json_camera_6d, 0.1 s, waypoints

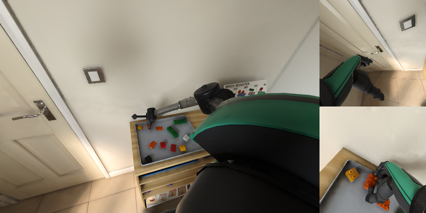R -77 137 843, -3 79 61, -12 -61 79, 24, tips 16 20 106, 16 74 108, 6 44 74, -10 40 66, -22 39 59. L -396 -33 232, -3 79 61, 71 45 -55, 96, tips 15 12 123, 21 -106 124, 4 -106 125, -13 -107 122, -28 -104 102. Base. Head -45 37. Camera 643, 2 -79 -61
{"right": {"position": [-0.077, 0.137, 0.843], "rotation": [-0.992, 0.052, -0.111, -0.120, -0.606, 0.786], "gripper": 0.024, "thumb": [0.016, 0.020, 0.106], "index": [0.016, 0.074, 0.108], "middle": [0.006, 0.044, 0.074], "ring": [-0.010, 0.040, 0.066], "little": [-0.022, 0.039, 0.059]}, "left": {"position": [-0.396, -0.033, 0.232], "rotation": [0.704, -0.417, 0.574, 0.709, 0.447, -0.546], "gripper": 0.096, "thumb": [0.015, 0.012, 0.123], "index": [0.021, -0.106, 0.124], "middle": [0.004, -0.106, 0.125], "ring": [-0.013, -0.107, 0.122], "little": [-0.028, -0.104, 0.102]}, "base": [0.000, 0.000, 0.000], "head": [-0.789, 0.642]}

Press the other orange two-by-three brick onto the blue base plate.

{"right": {"position": [-0.078, 0.138, 0.844], "rotation": [-0.992, 0.056, -0.115, -0.125, -0.608, 0.784], "gripper": 0.020, "thumb": [0.017, 0.022, 0.106], "index": [0.017, 0.072, 0.108], "middle": [0.006, 0.044, 0.073], "ring": [-0.010, 0.040, 0.066], "little": [-0.021, 0.039, 0.059]}, "left": {"position": [-0.395, -0.032, 0.232], "rotation": [0.704, -0.425, 0.568, 0.710, 0.439, -0.551], "gripper": 0.096, "thumb": [0.015, 0.012, 0.123], "index": [0.021, -0.106, 0.124], "middle": [0.004, -0.106, 0.125], "ring": [-0.013, -0.107, 0.122], "little": [-0.028, -0.104, 0.102]}, "base": [0.000, 0.000, 0.000], "head": [-0.784, 0.639]}
